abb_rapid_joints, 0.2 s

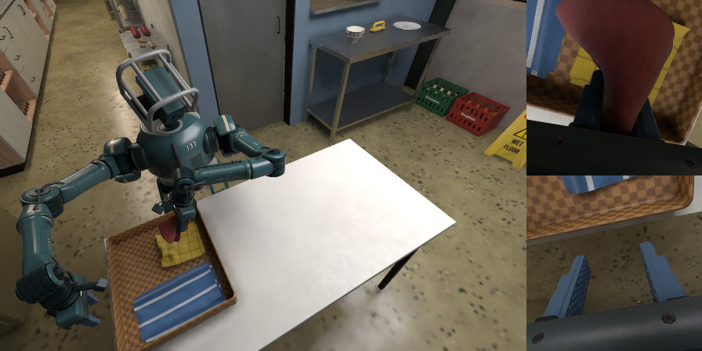R joints 114 32 -110 55 -70 97 100, 586 -292 974, -1 0 -100, 98 18 -1, 50. L joints 102 20 -81 107 101 -81 14, 382 -43 960, 7 -32 -95, -96 -26 2, 20. Torso joints 263. Base. Camera 931 105 1700, -66 20 -72, 32 95 -4
T_ROB_R: MoveAbsJ [114.0,32.1,-110.2,54.9,-69.6,96.6,99.8], vmax, fine, tool0;
T_ROB_R: g_MoveTo 50.0;
T_ROB_L: MoveAbsJ [101.9,20.3,-80.7,106.5,101.4,-80.8,13.8], vmax, fine, tool0;
T_ROB_L: g_MoveTo 19.7;
Set_torso [263.2];
Set_base [0.0,0.0,0.0];

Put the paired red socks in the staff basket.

T_ROB_R: MoveAbsJ [113.9,32.2,-110.2,55.1,-69.6,96.4,99.8], vmax, fine, tool0;
T_ROB_L: MoveAbsJ [101.4,10.9,-82.3,97.5,99.7,-78.5,10.2], vmax, fine, tool0;
T_ROB_L: g_MoveTo 18.0;
Set_torso [264.4];
Set_base [0.0,0.2,0.0];
